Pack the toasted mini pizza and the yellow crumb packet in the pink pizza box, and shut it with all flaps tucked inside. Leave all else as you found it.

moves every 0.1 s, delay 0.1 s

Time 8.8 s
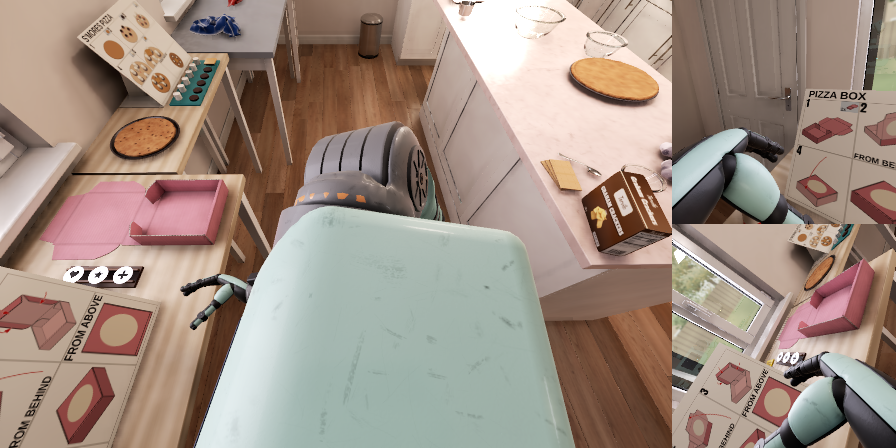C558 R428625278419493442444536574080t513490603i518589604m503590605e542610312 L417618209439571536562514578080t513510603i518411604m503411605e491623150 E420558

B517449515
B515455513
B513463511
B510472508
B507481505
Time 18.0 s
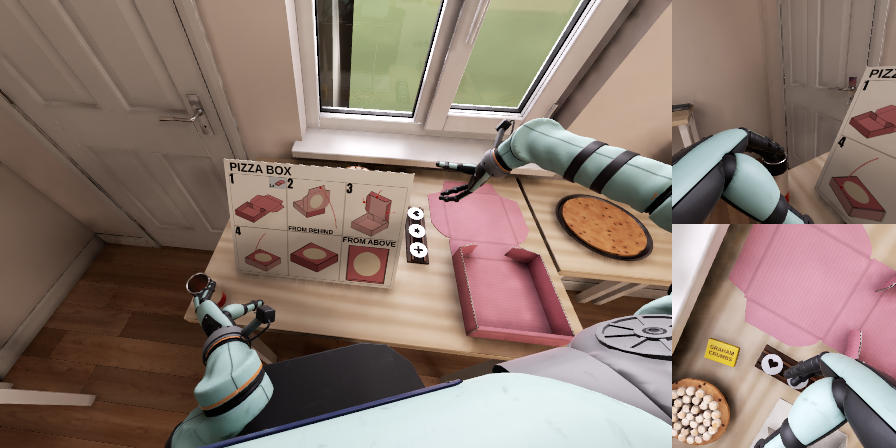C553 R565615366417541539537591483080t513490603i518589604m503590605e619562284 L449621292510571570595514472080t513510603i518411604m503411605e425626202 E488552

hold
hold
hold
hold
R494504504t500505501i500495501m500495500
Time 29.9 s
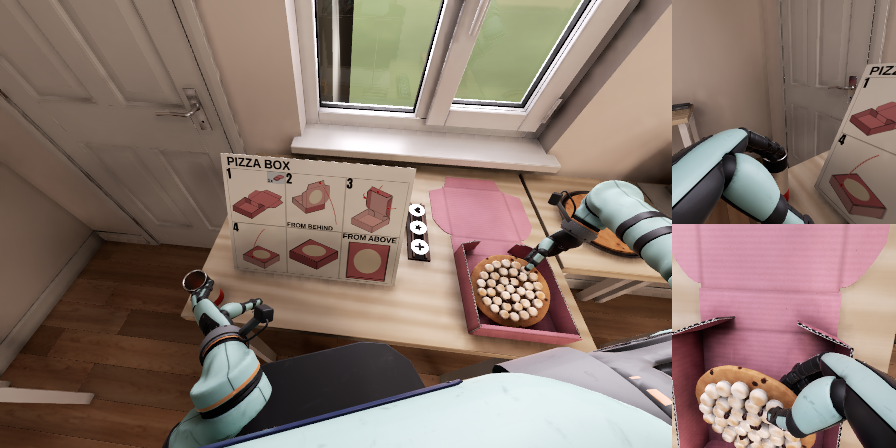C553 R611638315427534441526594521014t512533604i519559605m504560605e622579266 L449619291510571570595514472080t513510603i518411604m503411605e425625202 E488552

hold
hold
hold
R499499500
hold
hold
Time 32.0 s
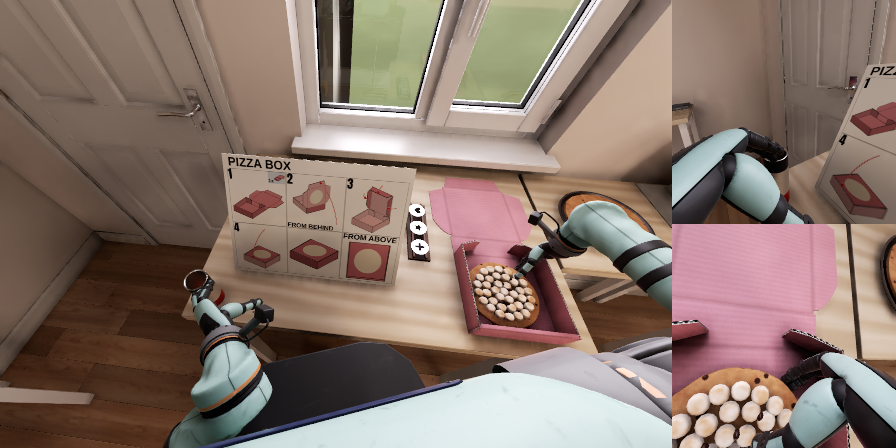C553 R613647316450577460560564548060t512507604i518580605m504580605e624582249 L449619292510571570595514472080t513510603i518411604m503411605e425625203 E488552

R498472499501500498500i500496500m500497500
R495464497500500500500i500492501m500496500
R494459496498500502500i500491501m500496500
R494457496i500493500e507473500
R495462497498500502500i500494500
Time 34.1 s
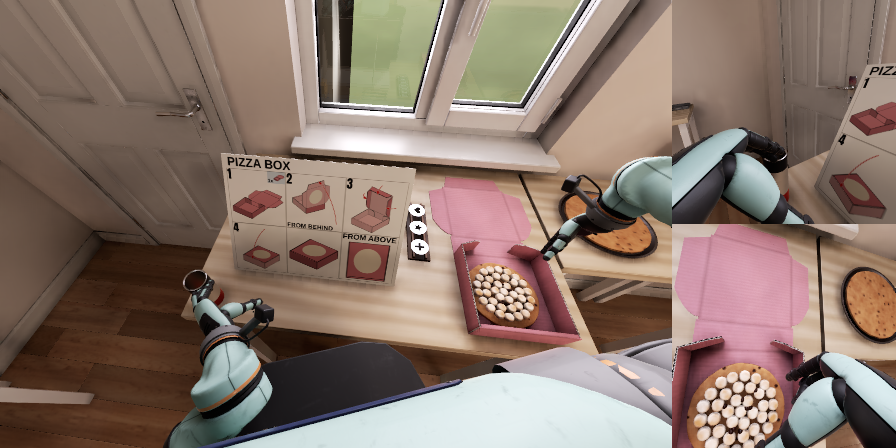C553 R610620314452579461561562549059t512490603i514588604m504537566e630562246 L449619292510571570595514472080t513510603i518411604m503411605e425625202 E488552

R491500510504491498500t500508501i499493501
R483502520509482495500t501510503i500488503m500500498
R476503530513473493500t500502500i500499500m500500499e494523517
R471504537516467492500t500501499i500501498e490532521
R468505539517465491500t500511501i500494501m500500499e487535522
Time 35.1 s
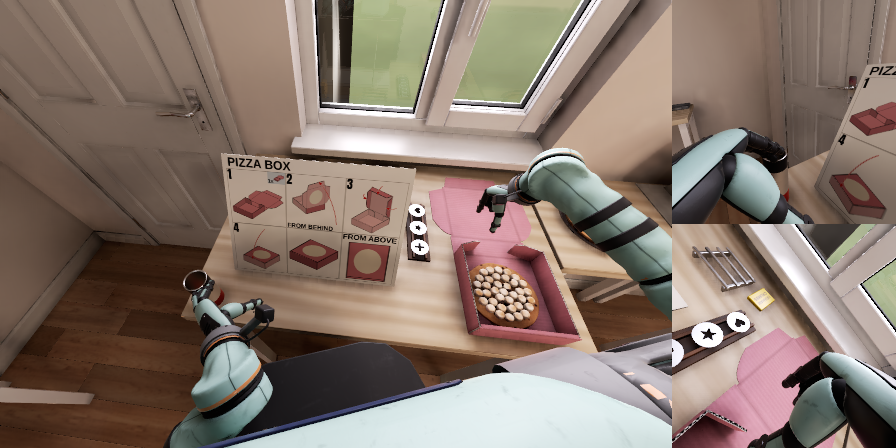C553 R589626344505598481495519598039t513504605i513574608m505537562e619586263 L449619292510571570595514472080t513510603i518411604m503411605e425625202 E488552

R470507537518464491500t501516499i501488500m500500498
R470507536518464491500t500494499i500506498m500500501
R471507535518464492500t500497500i500502499m500500501
R471507536518464492500t500505500i500494499m500500499
R472507536518464491500t500492499i500507498m500500501e480507524
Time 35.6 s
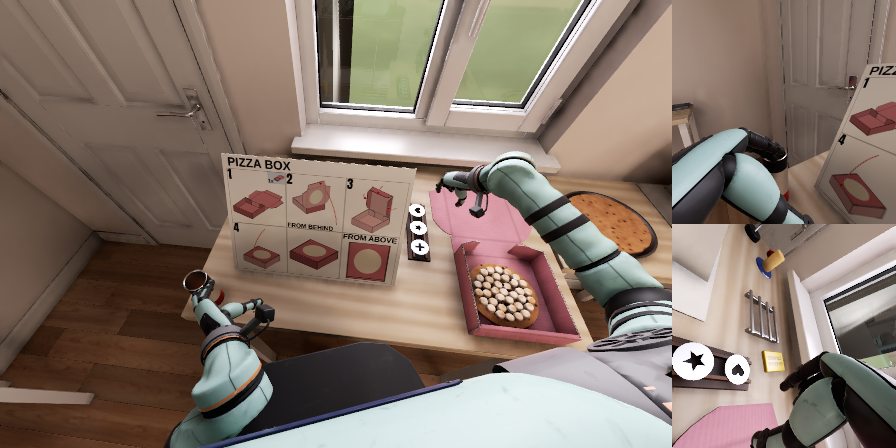C553 R573630366520595523433496574036t513506605i513574607m505536562e610595274 L449619292510571570595514472080t513510603i518411604m503411605e425625202 E488552

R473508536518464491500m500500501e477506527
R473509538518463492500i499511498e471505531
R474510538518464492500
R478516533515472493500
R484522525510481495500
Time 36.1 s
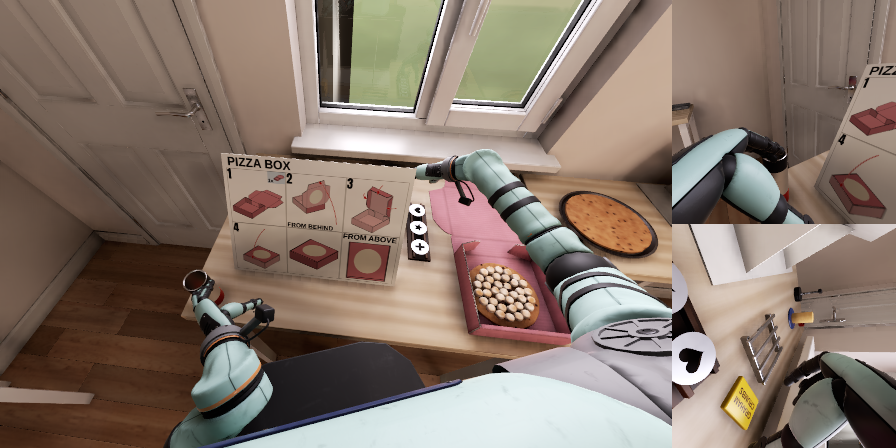C553 R560635386507581559402495518046t513499604i513580605m505537562e595597290 L449619292510571570595514472080t513510603i518411604m503411605e425625202 E488552

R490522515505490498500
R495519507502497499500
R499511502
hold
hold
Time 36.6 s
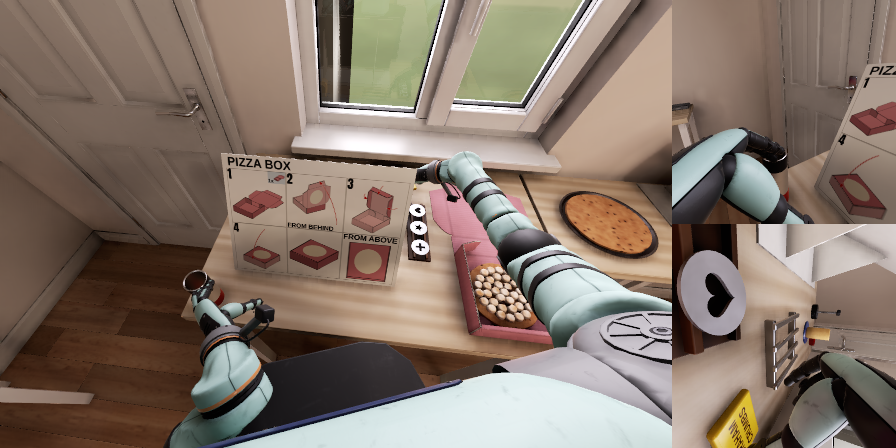C553 R554646397495572569400500493047t513498604i512580605m505537562e581597300 L449619291510571570595514472080t513510603i518411604m503411605e426625202 E488552

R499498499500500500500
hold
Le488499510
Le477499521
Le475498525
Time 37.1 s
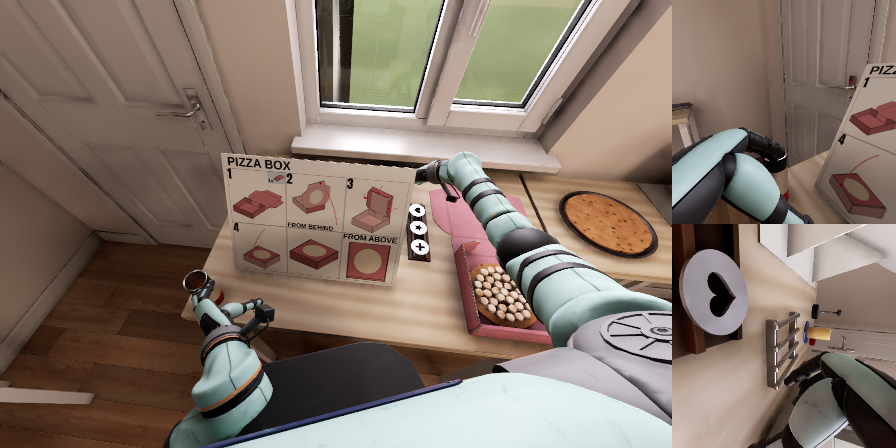C553 R553646397495572569400500493047t513498604i512580605m505537562e580597300 L449619292510571570595514472080t513510603i518411604m503411605e423625204 E488552

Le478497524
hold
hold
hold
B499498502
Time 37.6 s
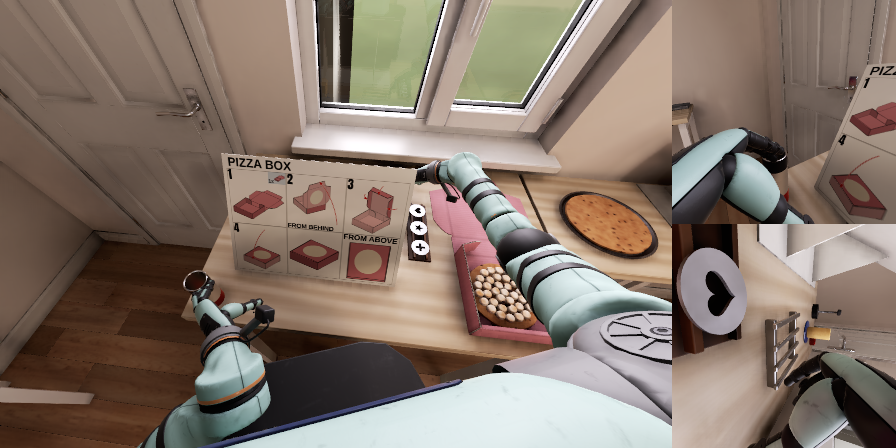C553 R554646397495572569400500493047t513498604i512580605m505537562e581597300 L449619291510571570595514472080t513510603i518411604m503411605e415624212 E488552

B497488511
B493474524
R505500499 B489462535
B488456540
B489458537
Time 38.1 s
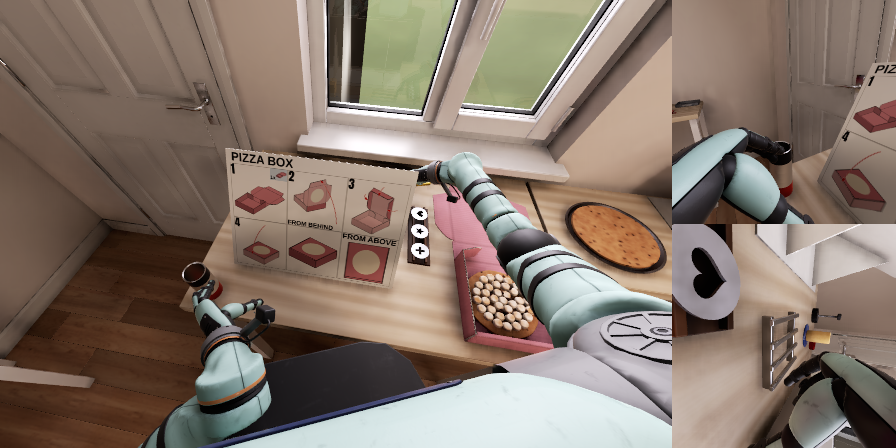C553 R555646397496572569400501493047t513498604i512580605m505537562e586597301 L451619291511571570595513472080t513510603i518411604m503411605e422624210 E488552

B491468528
B495484515
hold
hold
hold
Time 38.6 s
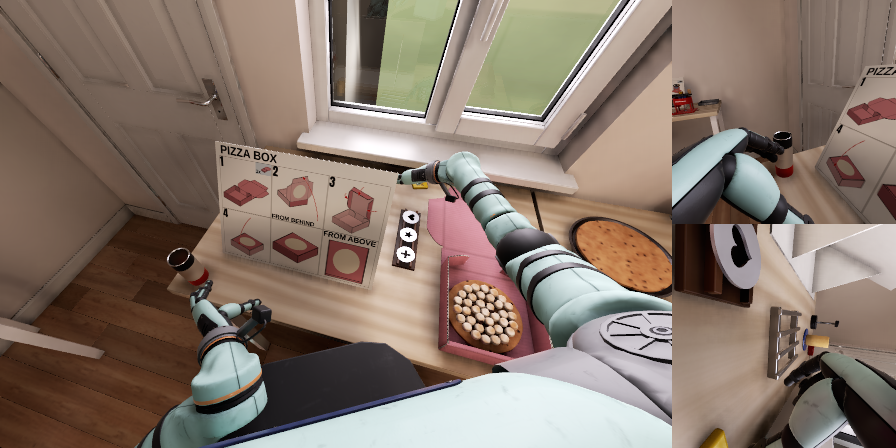C553 R551647397495572569400499493047t513498604i512580605m505537562e576597300 L447618291510571570595514472080t513510603i518411604m503411605e409624212 E488552

hold
hold
hold
hold
hold
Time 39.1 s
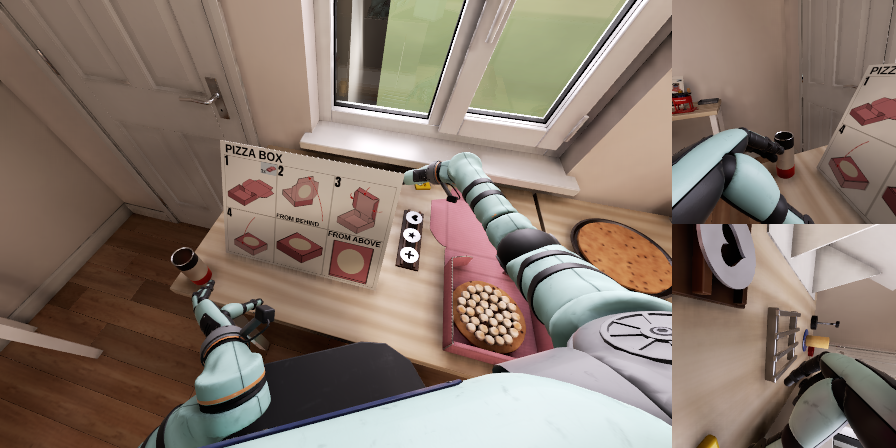C553 R553646397495572569400500493047t513498604i512580605m505537562e580597300 L449619291510571570595514472080t513510603i518411604m503411605e414624212 E488552

hold
R505499499501502500500
R514500500501503500500
R520501501502505500500
R523502502503506500500
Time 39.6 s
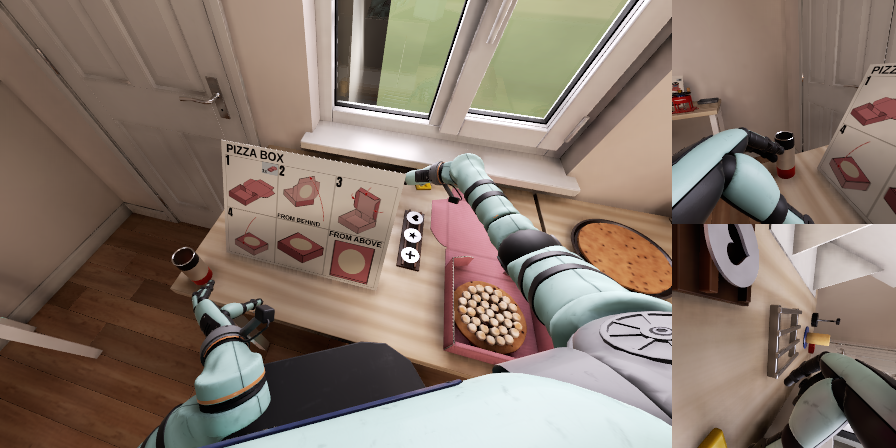C553 R557647398497572570400500496047t513498604i512580605m505537562e582597300 L449619291511571570595514472080t513510603i518411604m503411605e415624212 E488552

R524502502503506500500
R522502502502506500500
R517505504502505499500 L499499499
R511509505502503499500
R505510503
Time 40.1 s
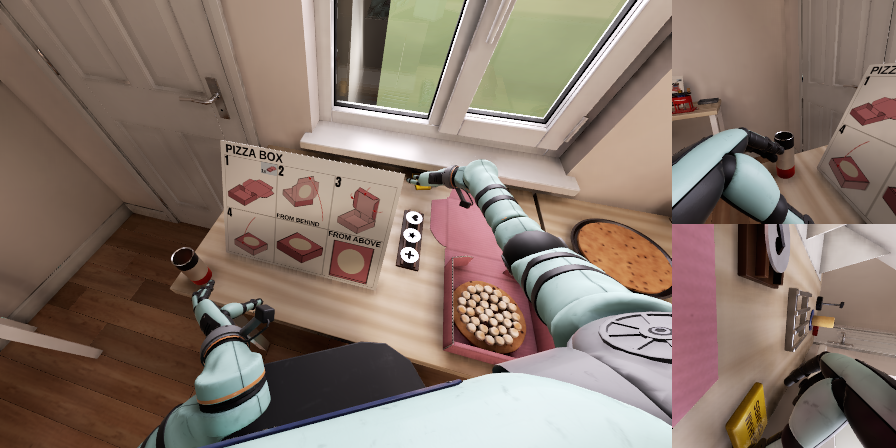C553 R569649400505569573400500506047t513498604i512580605m505537562e582597300 L449619291510571570595514472080t513510603i518411604m503411605e415624212 E488552

R501509500
R500507499
R499504499
R499501499
Rt501500500
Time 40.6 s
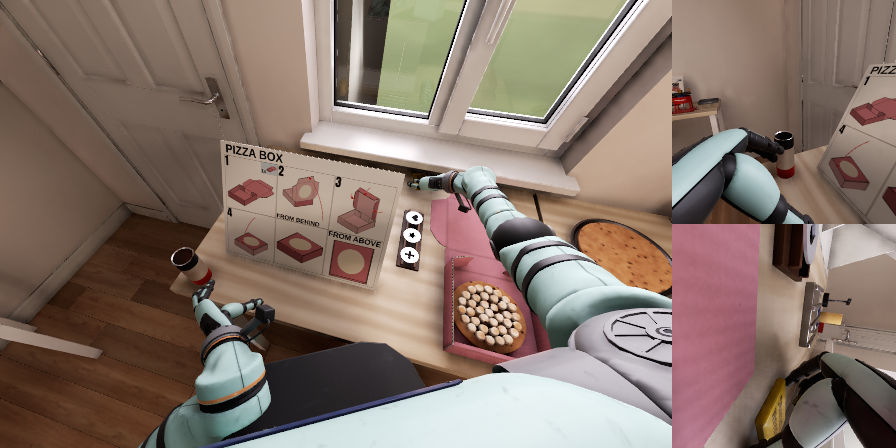C553 R571654401505568573400500507048t512498604i512580605m505537562e578594304 L449619291510571570595514472080t513510603i518411604m503411605e415624212 E488552

Rt501500500
Ri501501500
Rt501502498i501498497
R500500499500501500500t501505494i501495494
R500501499i501495494
R500501499t502505494i501496494
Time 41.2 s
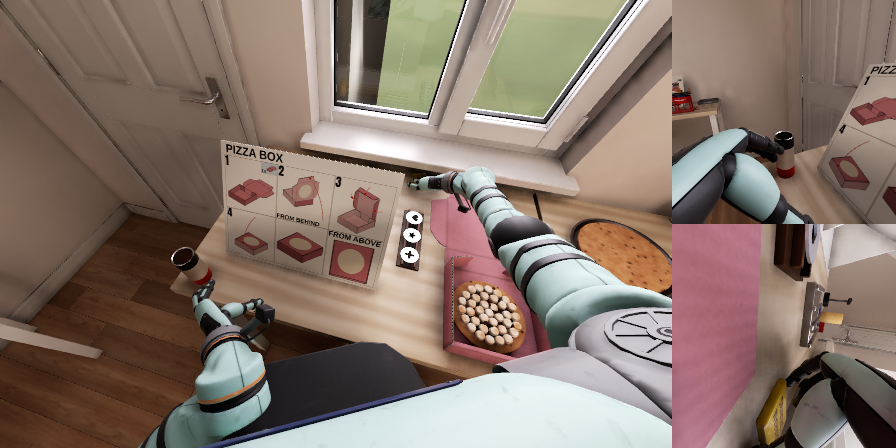C553 R570655401506568573400500508047t511498603i512579603m505537562e577594305 L449619292510571570595514472080t513510603i518411604m503411605e415624213 E488552

R500501499499501500500t502506493i500495494
Rt502506494i500495494
R499500499500501500500t502506495i500495496
R499500499t501505498i500495498
R500500499i501496499
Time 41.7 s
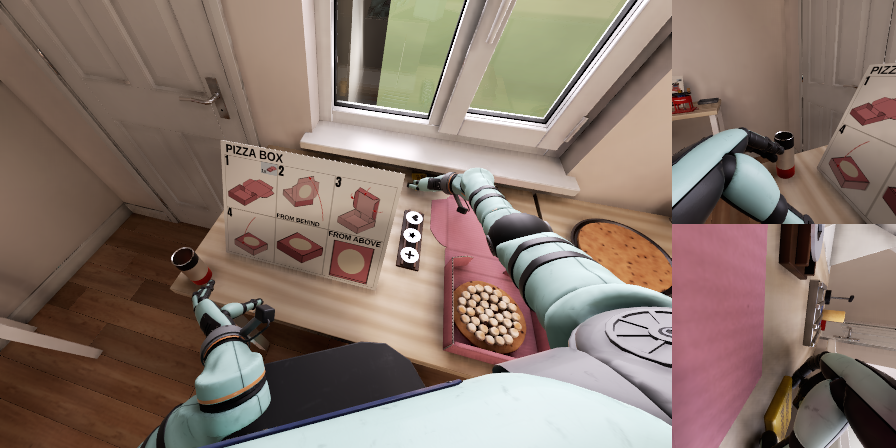C553 R571656401507568573400500510032t512508592i513570592m505537562e576593305 L449619291510571570595514472080t513510603i518411604m503411605e415624212 E488552

R500500499500501500500i500498500
Rt502504500i501495499m500500498
Rt502507500i501492499m500500497
hold
Rt502508499i501492498m500500497
Rt502509499
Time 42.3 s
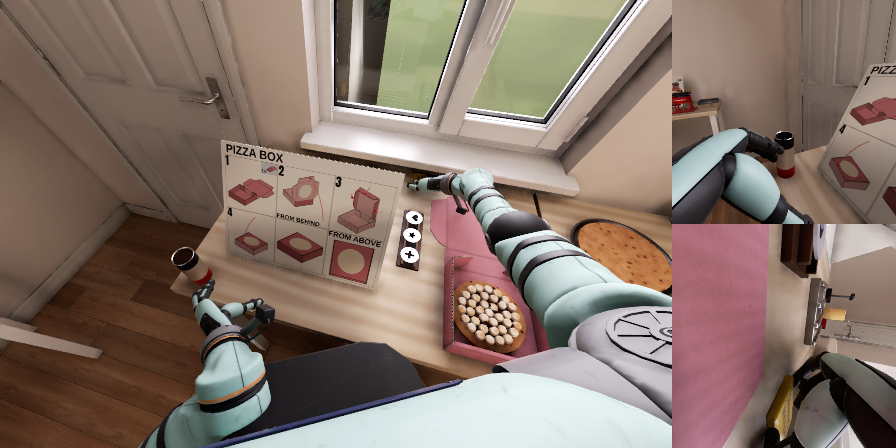C553 R571656401508568573401500511029t511510591i513568591m505537559e576592306 L449619292510571570595514472080t513510603i518411604m503411605e415624213 E488552

Rm500500497
hold
R499499498
R500497497m500500498
R499494495
R499491491
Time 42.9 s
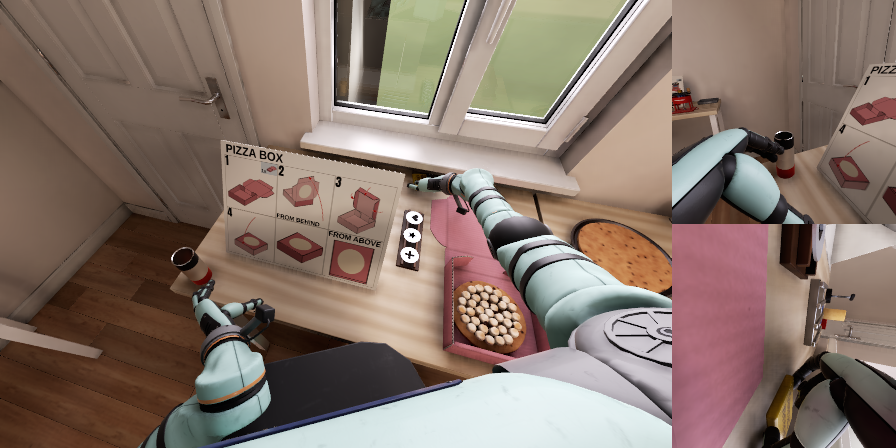C553 R571656401508568573401500511029t512511591i513568591m505537556e577594305 L449619292510571570595514472080t513510603i518411604m503411605e415624212 E488552

R499489487m500501498
R498488481
R497486475
R496482473
R496478472
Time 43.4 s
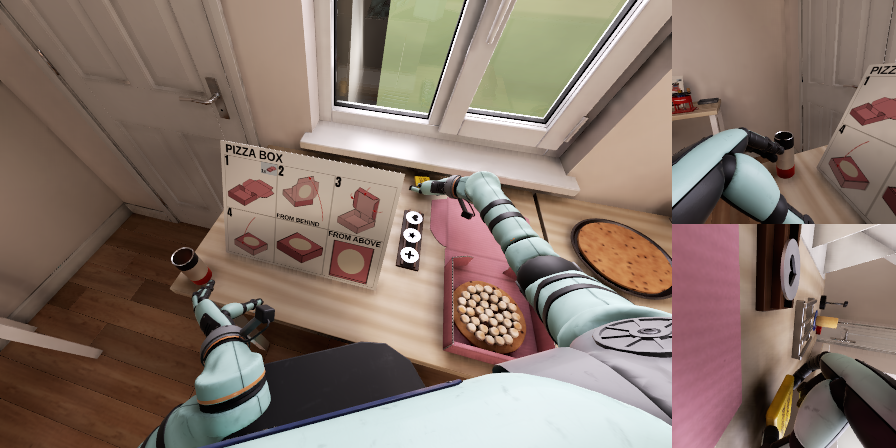C553 R570650391508568572401500511029t513511591i513568591m505538553e588602290 L449619291510571570595514472080t513510603i518411604m503411605e415624212 E488552

R496472472e531495473
R496468471
R497466471
R497466472
R497471476
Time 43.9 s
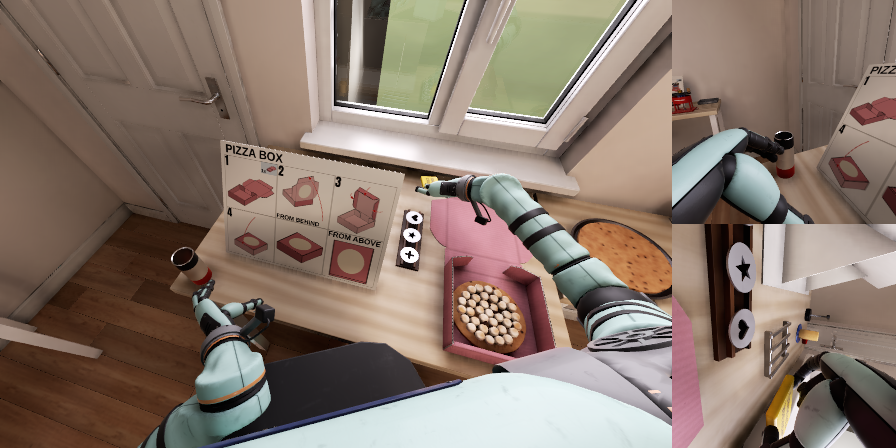C553 R568635376508568573401500511029t513511591i513568591m505538553e605600275 L449619292510571570595514472080t513510603i518411604m503411605e415624213 E488552

R497477482
R498487491500499500500
R500495498
hold
hold
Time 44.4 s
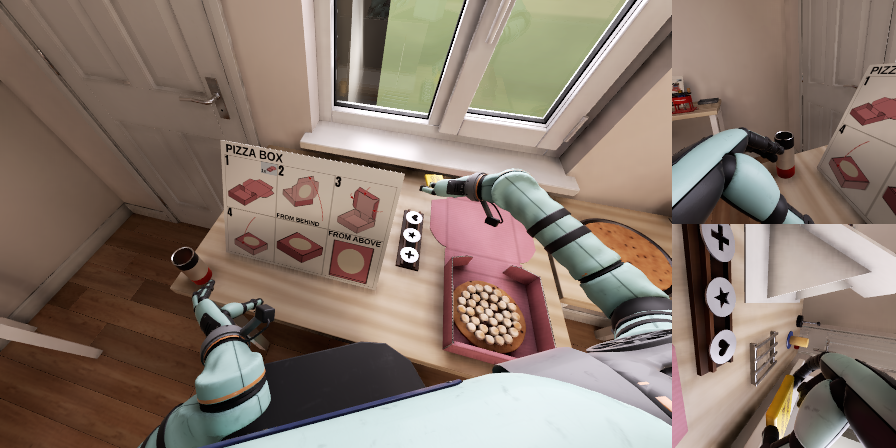C553 R567627369508568573401500510029t513511591i513568591m505538553e612595269 L449619292510571570595514472080t513510603i518411604m503411605e415624213 E488552

hold
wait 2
R500497499
hold
R500498499
hold
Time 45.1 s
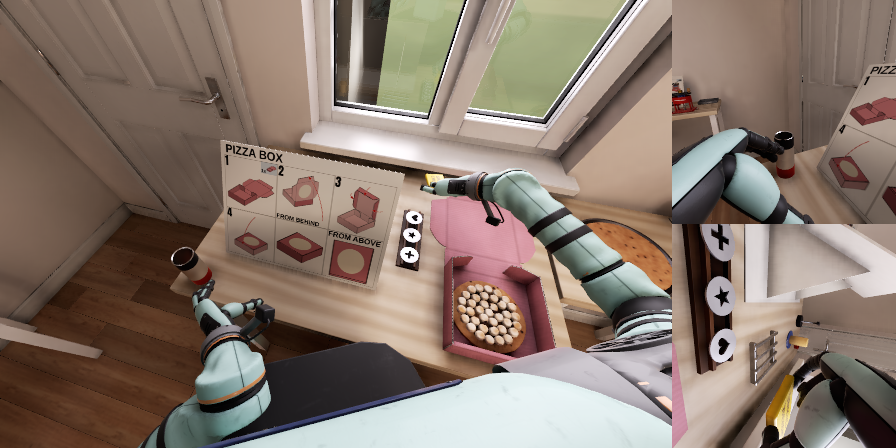C553 R568627370508568573401500510029t513511591i513568591m505538553e612595269 L449619292510571570595514472080t513510603i518411604m503411605e415624213 E488552

hold
R503499486499500500500
R507499471498499500500
R510499458498498500500t499508498
R512500451497498500500e517489458
R513500448496498500500e515487455
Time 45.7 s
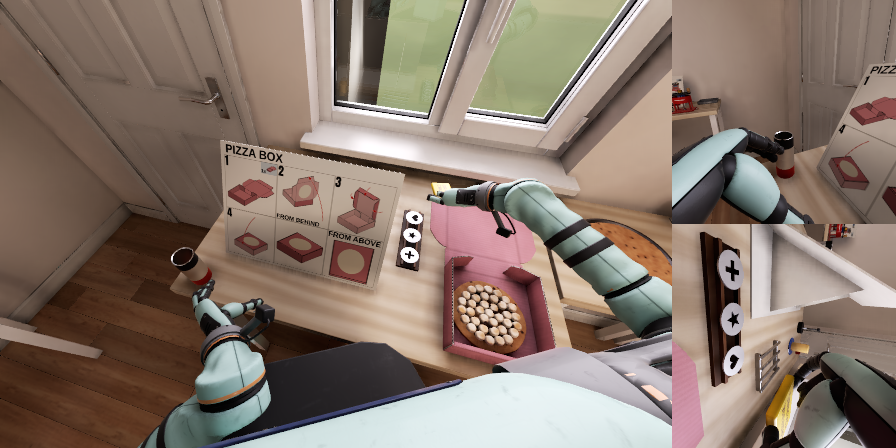C553 R570627361507570572400500509029t513511591i513568591m505538553e617592259 L449619292510571570595514472080t513510603i518411604m503411605e415624212 E488552

R513500447496498501500
R514501448496498500500
R514501449496497500500
R513501448496497500500
R513501448496498500500
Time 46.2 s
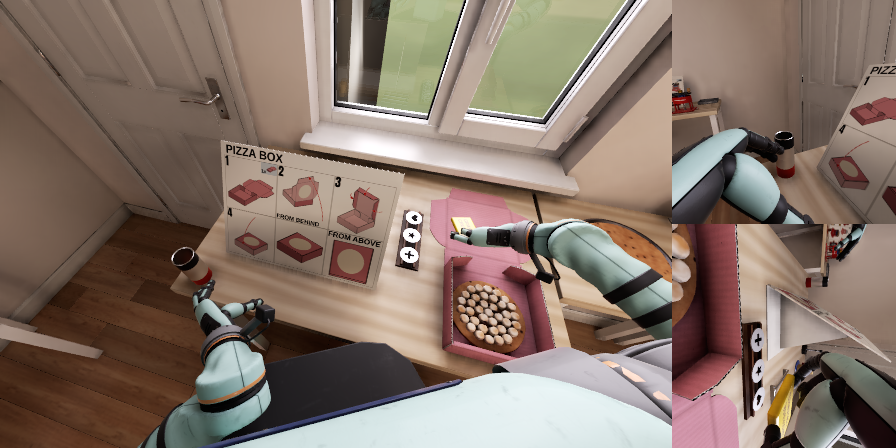C553 R578628333504574567400501506028t512512591i513569591m505538553e623583234 L449619292510571570595514472080t513510603i518411604m503411605e414624213 E488552

R513501448496498500500
R513501448496498501500
R513502449496498501500
R513505451496498500500
R509512463
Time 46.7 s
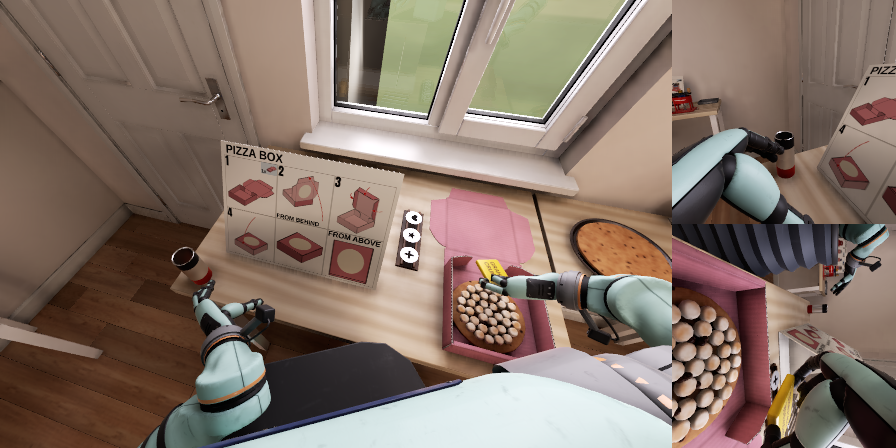C553 R586630301501579561400500501028t512512591i513569591m505538553e618575208 L449619292510571570595514472080t513510603i518411604m503411605e414624213 E488552

R504518477498499500500
R501522488
R500522495
R499522497
R498521497
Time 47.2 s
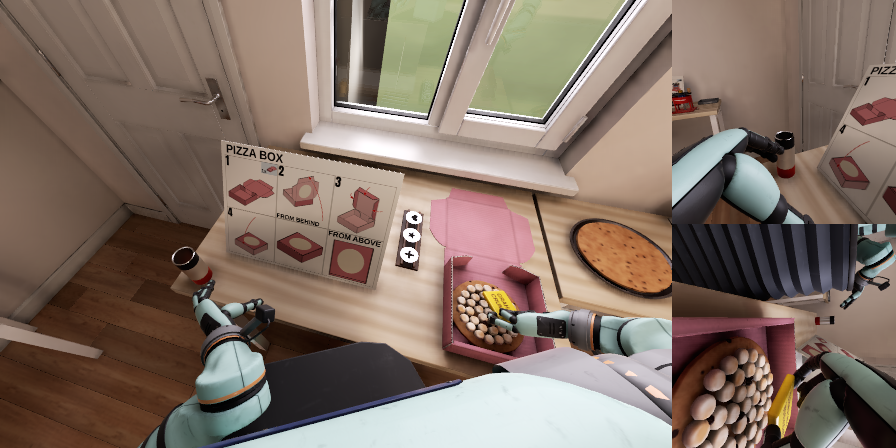C553 R589639289500581559400500500028t512512591i513569591m505538553e612578198 L449619292510571570595514472080t513510603i518411604m503411605e415624213 E488552

R498517498
R499513498
R499507499
hold
hold
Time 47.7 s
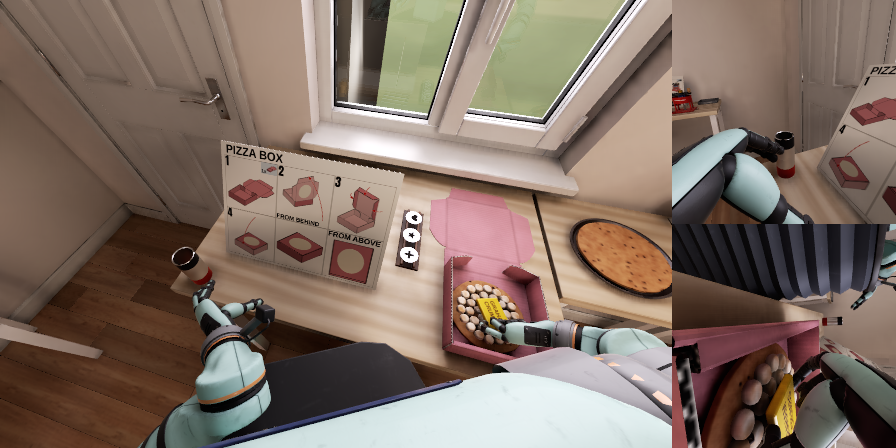C553 R589650287500581559400500500028t512512591i513569591m505538553e609583199 L449619292510571570595514472080t513510603i518411604m503411605e415624213 E488552

hold
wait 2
R499499502
hold
R499499501
hold
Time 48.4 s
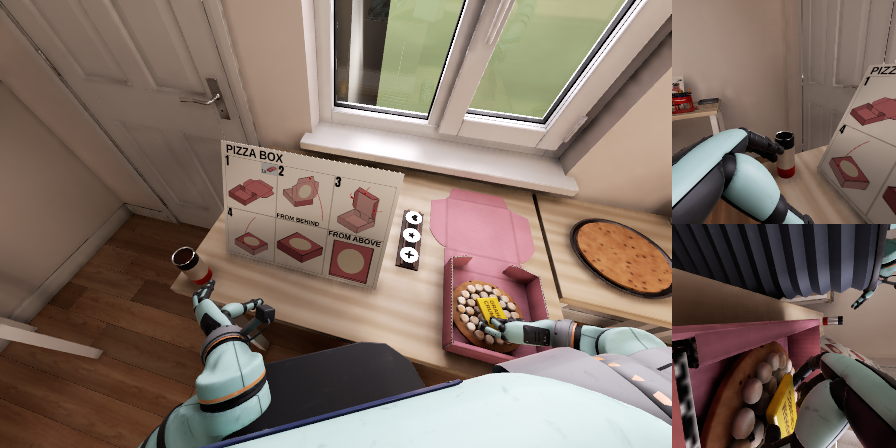C553 R589650288500581559400500500028t512512591i513569591m505538553e609583199 L449619292510571570595514472080t513510603i518411604m503411605e415624213 E488552

hold
R499498499t500503500i501495500
R499497498t501500500i500499500
R499496498t500499500i500501500
R499494498t499499500i500502501
R499486499t499498501i500502503
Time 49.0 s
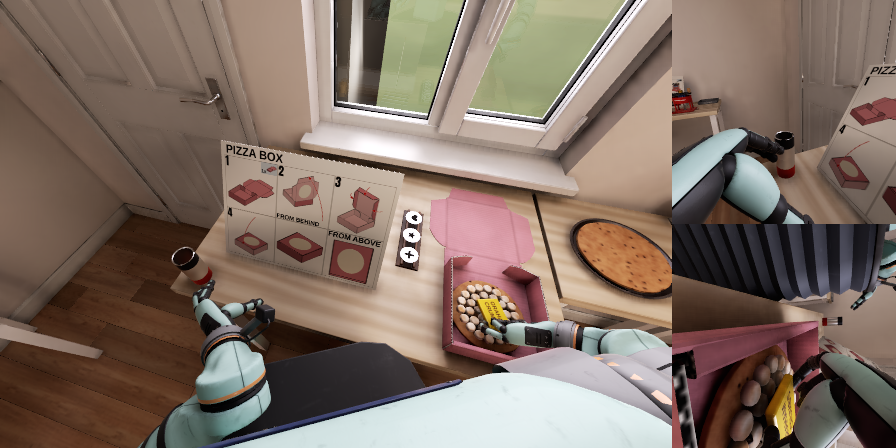C553 R589649287500581559400500500030t512511591i513570592m505538553e609583198 L449619292510571570595514472080t513510603i518411604m503411605e415624213 E488552

R499476501t501497502i500502504
R500468503t500494505i500504506m500499503
R500463507t500495505i500503504m500499506
R501458511t500497503m500499506e505490501
R502458513t501498502m500500505e500502501
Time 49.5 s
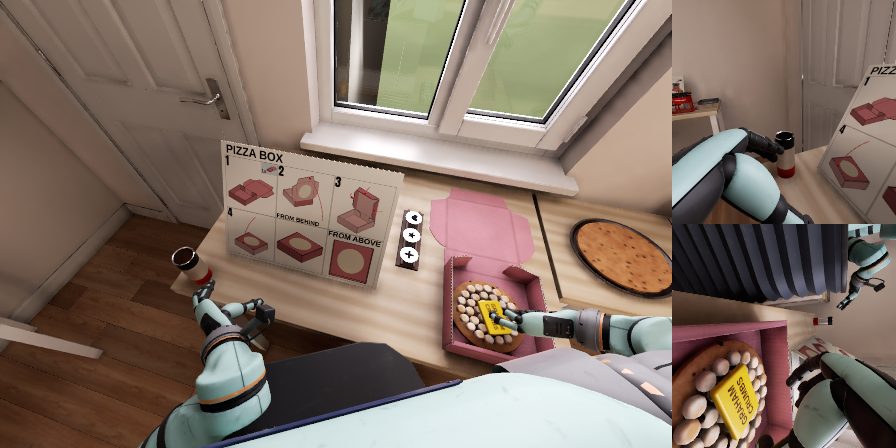C553 R589635288500581559400500500038t512505596i513576598m505537556e612574197 L449619292510571570595514472080t513510603i518411604m503411605e415624213 E488552

R501474509t501499501m500500504e499505501
R500491504
hold
hold
B500499499
B497496491
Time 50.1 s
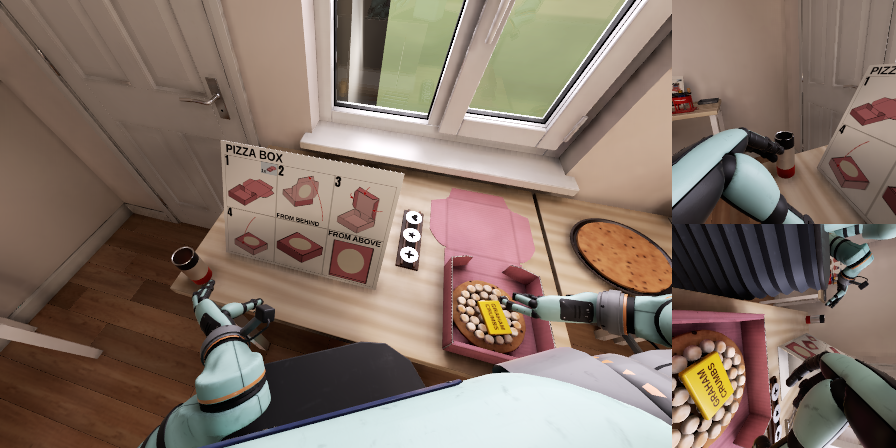C553 R590624291500581559400500500040t513503597i513576598m505536562e613574198 L449619292510571570595514472080t513510603i518411604m503411605e415624213 E488552

B493492477
B488487462
B483482449
B480478440
B479476434
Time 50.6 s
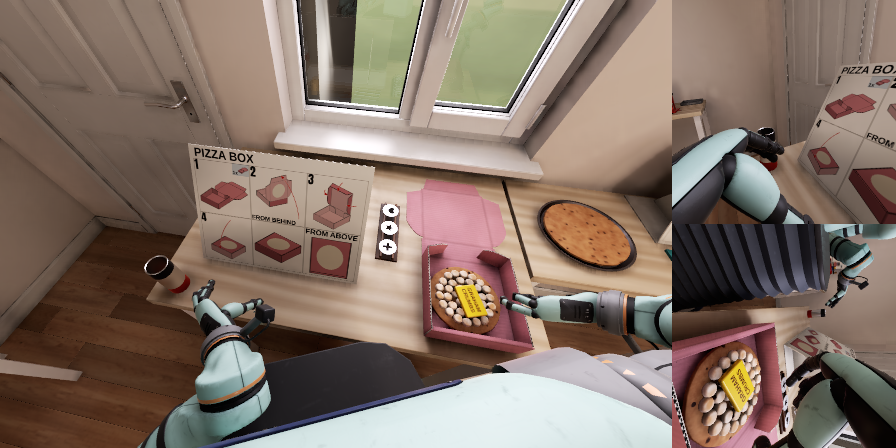C553 R590624291500581558400500500040t513503597i513576598m505536562e614574196 L450619291511571570595513472080t513510603i518411604m503411605e416624212 E488552

B478477433
R498498500 B479478437
B482481445
B486485457
B491490472
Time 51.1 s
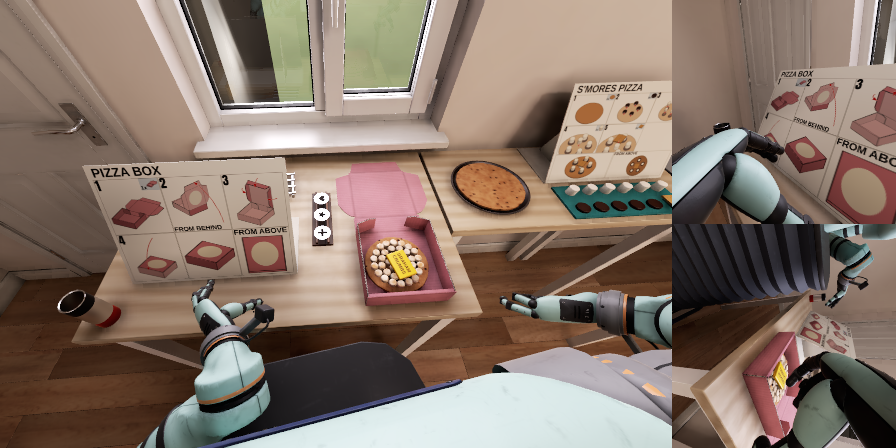C553 R589624291500581559400500500040t513503597i513576598m505536562e611574198 L449619292510571570595514472080t513510603i518411604m503411605e413624213 E488552

B496495487
B500492496
B501481498
B501468496
B502457493
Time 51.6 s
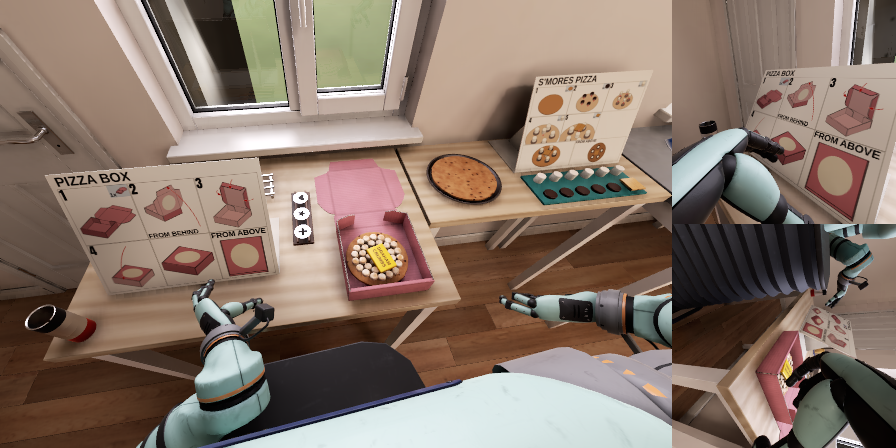C553 R591623292501581559400501500040t513503597i513576598m505536562e616574198 L450619292511571570595513472080t513510603i518411604m503411605e418624214 E488552

B502448491
B502443491
B502442491
B502446491
B502453492
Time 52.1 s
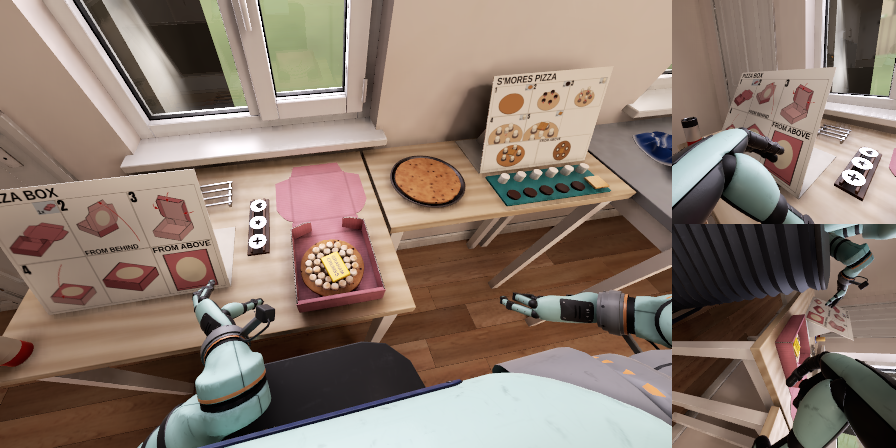C553 R590624291500581559400500500040t513503597i513576598m505536562e615574198 L449619292510571570595514472080t513510603i518411604m503411605e417624214 E488552

B502462494
B501475496
B500489498
hold
hold
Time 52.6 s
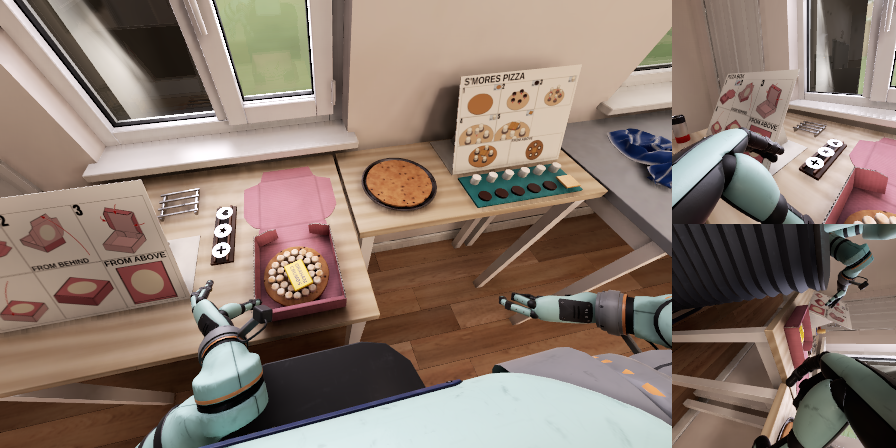C553 R588624291499581559400499500040t513503597i513576598m505536562e610574196 L447619291510571570595514472080t513510603i518411604m503411605e411624212 E488552

hold
hold
hold
hold
hold
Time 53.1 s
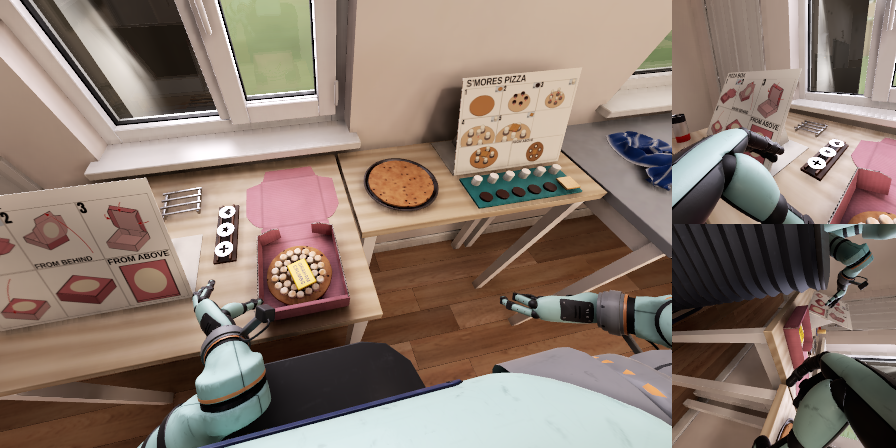C553 R590624291500581559400500500040t513503597i513576598m505536562e613574197 L449619292510571570595514472080t513510603i518411604m503411605e415624213 E488552

hold
hold
hold
Li499500500m500504500
Li498500500m500524497
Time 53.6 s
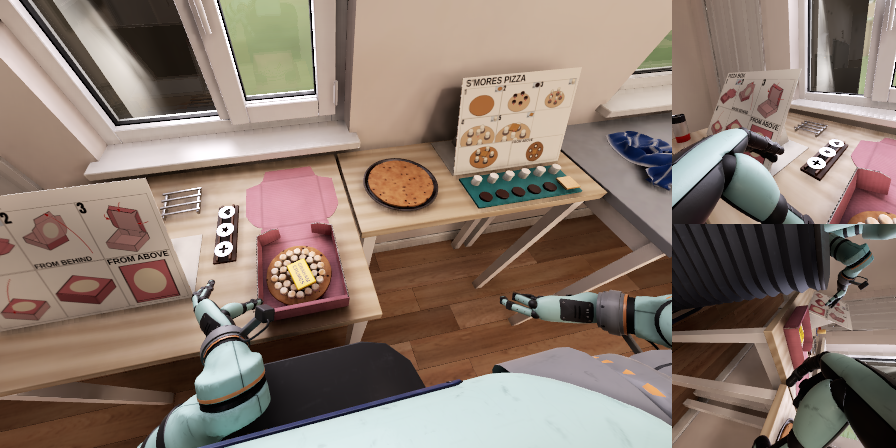C553 R590624291500581559400500500040t513503597i513576598m505536562e613574198 L449619292510571570595514472080t513510603i518411604m503411605e415624213 E488552

Li496500500m501545480
Li496500500m501544466
Lm501526463
Lm500509477
Lm501502491
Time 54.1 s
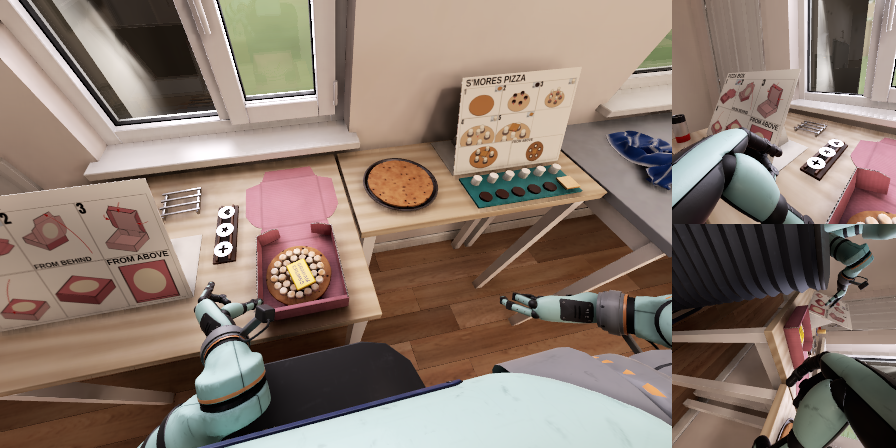C553 R590624291500581559400500500040t513503597i513576598m505536562e612574197 L449619292510571570595514472062t513510603i514411604m504459579e415624213 E488552

Lm500501497
R498499502t500502497i500498497 L500499501500501500500t500498501i500502501
R489500511499500501500t500508493i500492493e501514510 L504500507497507503500t500493501i500507499e498500505
R477501523498501502500t500507497i500494498e504523522 L510502515494516506500t500490499i500512494e496499510
R466503536497502503500t500503500m500500499e512522538 L515504523492524509500t500488494i500513488e489497520
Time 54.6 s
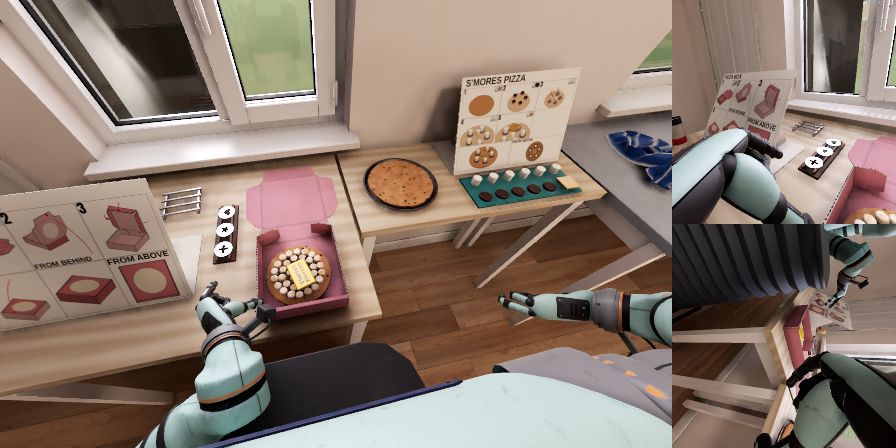C553 R588624293499581558400499500035t513507594i513572595m505536562e613577200 L450619293512572568593515467056t513509604i513416605m505464563e414624215 E488552

R459504544496502503500t500503498i500498498m500500501e516521551 L519504528491529511500i500511488e480493535
R456504547496502504500 L522504530490532512500i500510492e476488546
R455503547497503504500t500501497 L522505530489533512500t497502492i501510497e476483551
R455503546497503504500t500502499i500498499 L522504529489533513500t499504489e477478553
R454503545497502504500i500497499m500500499 L523503528491533513500t499501488i501505500e480473554
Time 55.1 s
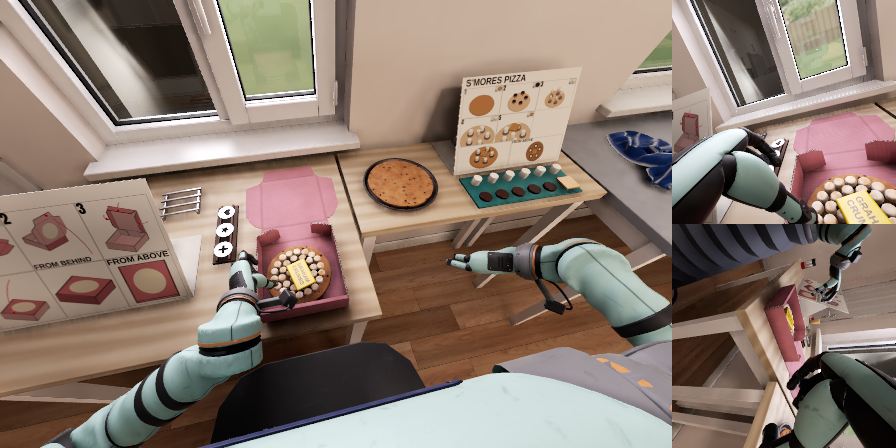C553 R566628316496585553400493505027t513512591i513567592m505536563e619589227 L462623306525587543559522422029t514492604i513436591m505464563e405619234 E488552

R455503545496502504500t500505499i501494498m500500498 L524504527493533514500t500493492i501505500e483468553
R455503545496502504500t500500499i500499500m500500499e475525559 L524504525495533515500t500489495i500503500e487466551
R455503546497502504500t500503500i500497500m500500499e468524556 L524504524498533515500t501489498i500502500e492465547
R455503545497502505500t500499501i500502501m500500501e464520552 L524504522501533515500t500495499e497466542
R455503545497503505500e461515549 L523504519504532516500e502468537
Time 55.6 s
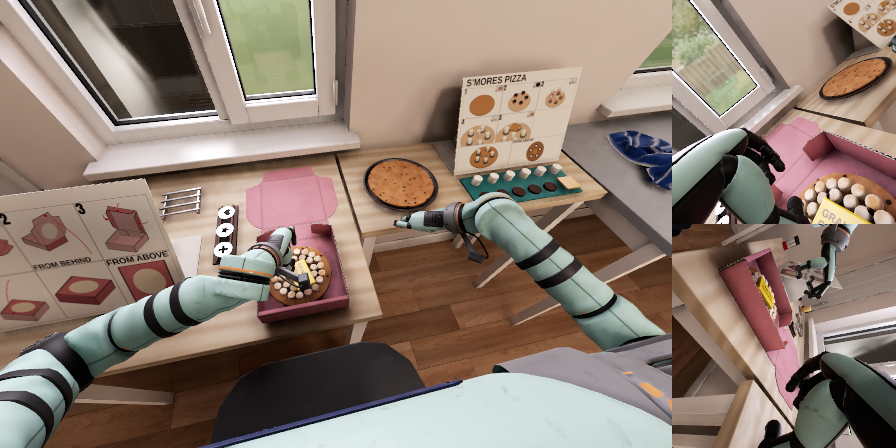C553 R544630339492588547401487509022t513515590i514563591m505536562e608603261 L474626319518596520502520402019t513485591i514443591m505464563e399603262 E488552

R455503544497503504500e457510547 L523504517507532516500t500499500
R455503544497502504500t500499500e454505545 L523504517508532516500t501497500
R455503544497502504500e452501542 L523504516508531516500t500499500i500502500
R455504544497503504500 L523504516509531515500t500494498i501507498m500500498
R456504544497503504500 L522505515509531515500t500499500i500501500m500499500
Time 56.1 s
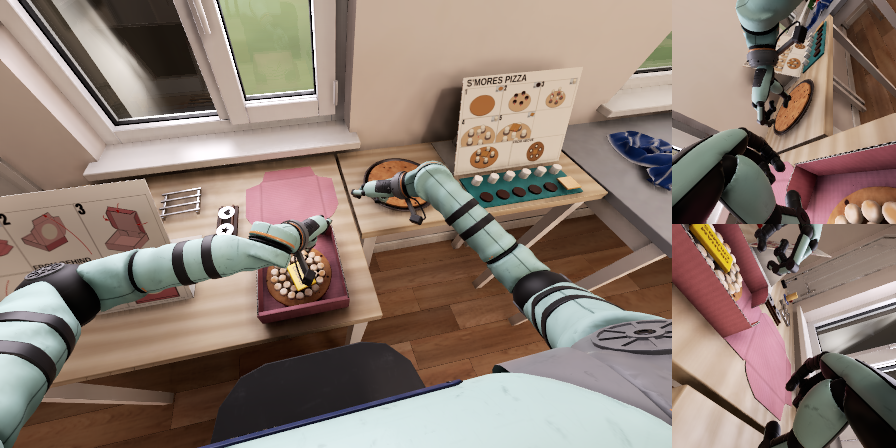C553 R517634367486590541403479515023t513514591i514565592m505536563e585607287 L489630331498596527435519426013t514480590i514443591m505464563e403587280 E488552

R462502538498502503500 L518504513508527513500t500499500i499498500
R470501528499502503500 L514502510506521510500
R482500514 L509500504503512506500
R494499503
L500498498500501500500
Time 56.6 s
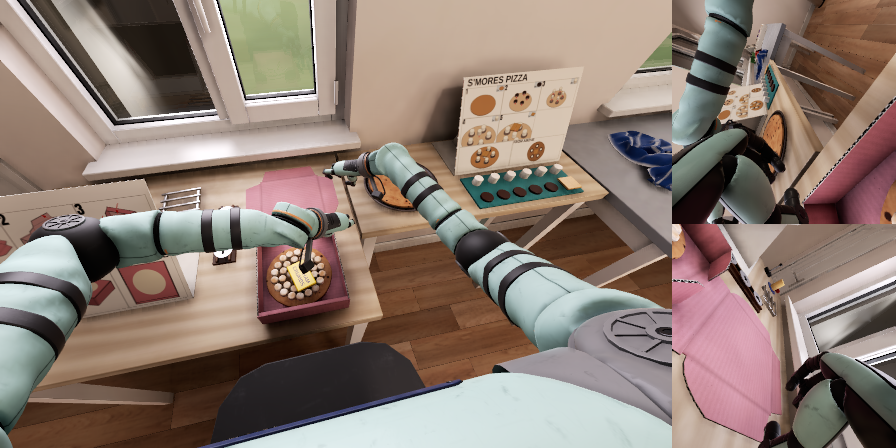C554 R500636385483591537405474519024t513514591i514565592m505536563e564601302 L498632337492591541408509463012t514478590i514443591m505463563e412575289 E488552

hold
hold
hold
hold
hold
